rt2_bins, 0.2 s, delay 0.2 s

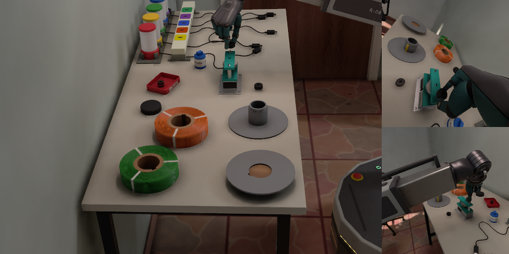R 689 -32 127, 0 0 -100, 63 78 0, 4, tips 16 30 121, 15 64 123, 7 33 70, -8 29 64, -17 31 57. Base. Camera 756 1606 954, 4 -82 -57, -100 0 -6

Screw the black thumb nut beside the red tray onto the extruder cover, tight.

0 129 127 127 128 128 128 255 128 128 128 128 128 128 128 128 128 128 128 128 128 128 128 128 128 128
